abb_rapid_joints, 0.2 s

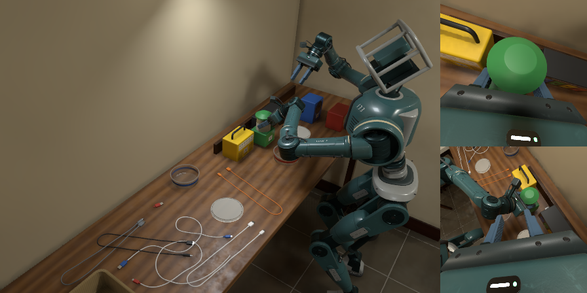R joints 78 53 -34 121 -81 92 12, 408 -154 340, 38 55 -74, 83 -56 0, 44. L joints 75 6 -84 95 -150 84 75, 533 -86 120, 72 -15 -68, -21 -98 -1, 69. Torso joints 339. Base. Camera 195 1452 1087, 28 -76 -58, -94 -35 0
T_ROB_R: MoveAbsJ [77.7,52.8,-34.4,121.1,-80.9,91.7,12.3], vmax, fine, tool0;
T_ROB_R: g_MoveTo 44.0;
T_ROB_L: MoveAbsJ [75.0,6.2,-83.7,95.3,-150.1,83.7,75.3], vmax, fine, tool0;
T_ROB_L: g_MoveTo 69.4;
Set_torso [338.8];
Set_base [0.0,0.0,0.0];

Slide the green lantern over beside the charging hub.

T_ROB_R: MoveAbsJ [77.6,52.9,-34.4,121.3,-80.9,91.6,12.3], vmax, fine, tool0;
T_ROB_L: MoveAbsJ [76.0,3.5,-82.7,85.8,-149.2,78.2,71.0], vmax, fine, tool0;
T_ROB_L: g_MoveTo 59.7;
Set_base [0.1,0.0,0.0];
